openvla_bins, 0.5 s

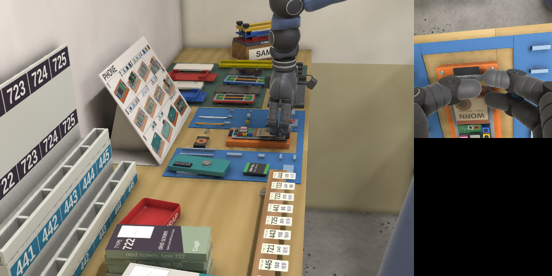R 206 -20 1513, 5 90 44, -32 43 -84, 2, tips 0 -14 159, 15 9 159, -15 13 161. Camera 657, -4 -91 -41

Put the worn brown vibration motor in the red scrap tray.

120 117 114 128 128 128 0 128 128 128 128 128 128 128 128 128
